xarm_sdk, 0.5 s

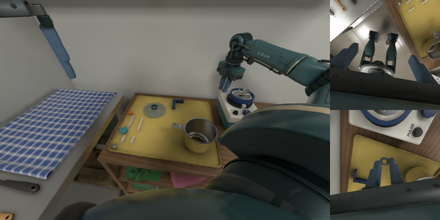R 360 -591 985, 1 0 -100, -98 20 -1, 18. L 351 33 1226, 0 0 -100, 0 -100 0, 110. Base. Head -35 42. Camera 97 -49 1311, 61 -42 -67, -57 -82 0
right.set_servo_cartesian([360.4, -591.4, 985.0, -179.6, 0.0, -101.7])
right.set_gripper_position(143)
left.set_servo_cartesian([350.6, 32.6, 1225.5, -179.9, 0.0, 0.1])
left.set_gripper_position(850)
base.move(0.0, 0.0, 0.0)
head.move(-34.9, 42.0)

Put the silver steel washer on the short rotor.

right.set_servo_cartesian([360.8, -590.6, 985.4, -179.7, -0.5, -101.7])
right.set_gripper_position(71)
left.set_servo_cartesian([351.0, 33.4, 1225.4, -180.0, 0.0, 0.1])
base.move(-12.6, -9.0, -10.6)
